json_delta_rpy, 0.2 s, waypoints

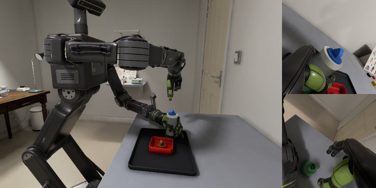R 476 46 163, 1 0 -100, 4 100 0, 66, tips 15 7 124, 24 87 125, 6 88 125, -10 41 66, -22 40 59. L 490 -150 63, 10 -98 -15, -99 -10 0, 2, tips 12 -30 122, 17 -49 123, 4 -46 121, -13 -48 122, -28 -85 110. Base. Camera 434 -788 345, -13 97 -20, 99 14 0

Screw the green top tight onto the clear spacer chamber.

{"right": {"position": {"x": -0.3, "y": 7.5, "z": -38.1}, "rotation": {"roll": 0.1, "pitch": 0.0, "yaw": 23.5}, "thumb": {"thumb_x": 0.1, "thumb_y": -0.1, "thumb_z": 0.0}, "index": {"index_x": 0.0, "index_y": -0.1, "index_z": 0.0}, "middle": {"middle_x": 0.0, "middle_y": 0.2, "middle_z": 0.0}, "ring": {"ring_x": 0.0, "ring_y": 0.2, "ring_z": -0.3}, "little": {"little_x": 0.2, "little_y": 0.0, "little_z": 0.0}}, "left": {"position": {"x": -0.3, "y": 0.5, "z": -1.4}, "rotation": {"roll": 0.0, "pitch": 0.2, "yaw": 0.0}, "grip": 0.00, "thumb": {"thumb_x": 0.2, "thumb_y": -9.2, "thumb_z": -1.5}, "index": {"index_x": 2.5, "index_y": 12.7, "index_z": -5.3}, "middle": {"middle_x": 0.0, "middle_y": -0.4, "middle_z": 0.0}, "ring": {"ring_x": 0.0, "ring_y": 0.1, "ring_z": 0.0}, "little": {"little_x": 0.0, "little_y": -0.6, "little_z": 0.0}}, "base": {"forward": -0.1, "left": -0.1, "turn_left": 0.0}}
